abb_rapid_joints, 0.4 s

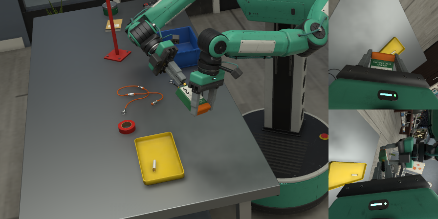R joints 56 39 -39 91 -91 59 -132, 729 -159 235, 43 77 -46, 2 51 86, 9. L joints 78 -7 -49 45 -135 92 110, 798 -65 187, 26 -13 -96, 90 -33 29, 65. Torso joints 610. Camera 1951 413 1077, -72 -38 -58, -40 91 -11
T_ROB_R: MoveAbsJ [55.8,38.8,-38.7,91.3,-90.7,59.2,-132.1], vmax, fine, tool0;
T_ROB_R: g_MoveTo 8.8;
T_ROB_L: MoveAbsJ [78.4,-7.5,-49.0,44.5,-134.6,92.2,109.5], vmax, fine, tool0;
T_ROB_L: g_MoveTo 64.8;
Set_torso [609.6];

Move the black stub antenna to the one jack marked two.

T_ROB_R: MoveAbsJ [55.9,39.2,-38.9,91.5,-90.5,59.1,-166.2], vmax, fine, tool0;
T_ROB_R: g_MoveTo 0.5;
T_ROB_L: MoveAbsJ [78.4,-7.4,-49.0,44.5,-134.6,92.2,109.5], vmax, fine, tool0;
T_ROB_L: g_MoveTo 54.8;
